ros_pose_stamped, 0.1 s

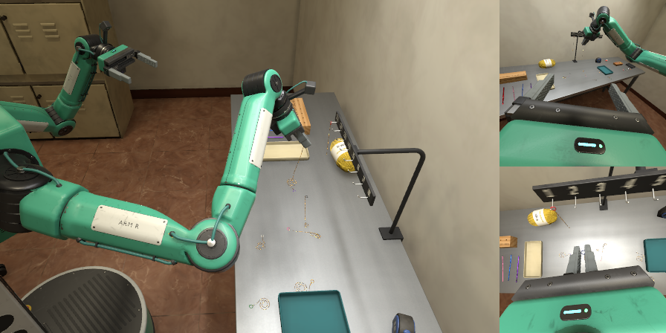R 665 -533 293, 45 -36 -82, -62 -78 0, 9. L 543 8 355, 22 -96 -17, -97 -22 -1, 110. Camera 12 -923 865, 56 50 -66, 67 -74 0
right_pose: {position: {x: 0.6652, y: -0.5335, z: 0.2934}, orientation: {x: 0.900, y: -0.313, z: 0.286, w: 0.100}}
right_gripper: {position: 0.0090}
left_pose: {position: {x: 0.5429, y: 0.0084, z: 0.3553}, orientation: {x: 0.597, y: -0.480, z: 0.506, w: 0.397}}
left_gripper: {position: 0.1100}

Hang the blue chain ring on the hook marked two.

right_pose: {position: {x: 0.6753, y: -0.5369, z: 0.3267}, orientation: {x: 0.894, y: -0.314, z: 0.300, w: 0.109}}
right_gripper: {position: 0.0077}
left_pose: {position: {x: 0.5425, y: 0.0082, z: 0.3554}, orientation: {x: 0.597, y: -0.480, z: 0.506, w: 0.397}}
